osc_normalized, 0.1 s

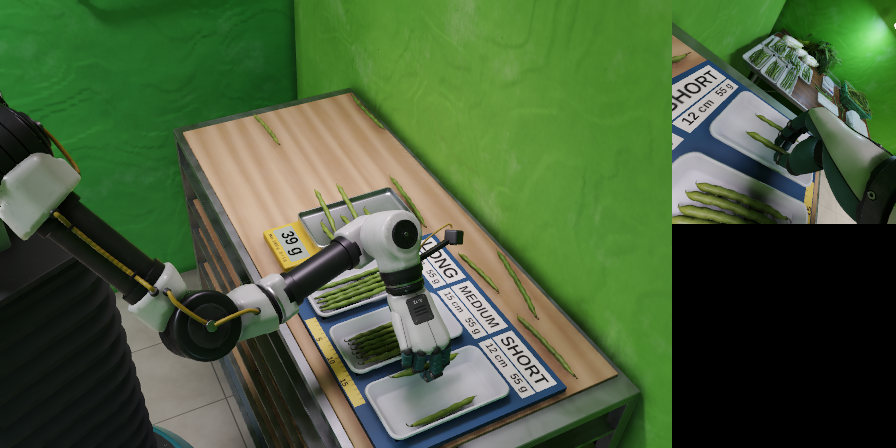R 359 -621 68, 0 0 -100, -43 -90 0, 7, tips 15 36 125, 24 58 126, 7 58 126, -10 41 63, -21 39 57. Base. Camera -281 -968 966, 59 49 -65, 64 -77 0

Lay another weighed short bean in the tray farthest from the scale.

[0.003, 0.002, -0.025, 0.001, 0.001, -0.005, 1.00, 0.000, 0.000, 0.000, 0.000, 0.000, 0.000, 0.000, 0.000, 0.000, 0.000, 0.000, 0.000, 0.000, 0.000, 0.000, 0.000, 0.000, 0.000]
